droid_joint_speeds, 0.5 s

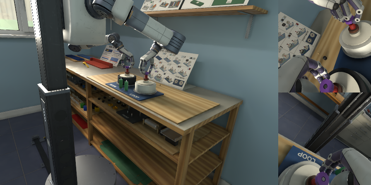R joints 62 26 -76 86 99 -104 -111, 434 -96 957, 0 0 -100, -99 14 0, 26, tips 16 28 124, 23 69 125, 6 68 125, -10 41 65, -21 40 59. L joints 25 45 -46 126 41 -68 16, 431 116 955, -1 0 -100, -74 68 1, 30, tips 15 -24 124, 24 -69 125, 6 -69 125, -10 -40 66, -21 -39 59. Torso joints 811. Base. Camera -333 -915 1208, 62 71 -33, 77 -64 5

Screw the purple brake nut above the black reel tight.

[0.00, 0.00, 0.00, 0.00, -0.01, 0.00, -0.01, 0.90, 0.000, 0.017, -0.005, 0.000, -0.008, -0.002, 0.000, -0.008, -0.003, 0.000, 0.000, -0.006, 0.002, 0.003, -0.007, -0.14, -0.38, -0.01, 0.09, -0.84, -0.70, 0.92, 0.91, 0.004, -0.035, -0.010, -0.002, 0.015, -0.003, 0.000, 0.016, -0.005, 0.000, 0.000, -0.006, -0.001, 0.000, -0.004, 0.000, 0.000, 0.000, 0.000]
